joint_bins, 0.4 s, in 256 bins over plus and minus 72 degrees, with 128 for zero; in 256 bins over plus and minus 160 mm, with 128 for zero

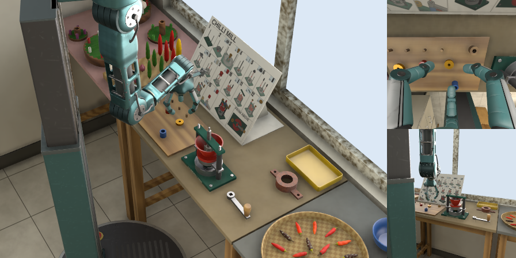R joints -44 -5 100 26 -65 136, 282 257 96, 0 -1 -100, -11 -99 1, 63, tips 0 -48 153, 31 18 153, -31 18 153. Torso joints 789. Base. Camera 38 -1448 1590, 12 72 -68, 99 -17 0

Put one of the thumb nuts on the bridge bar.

126 128 118 130 137 124 71 128 137 128 126 126 128 130 127 128 128 128 128 128
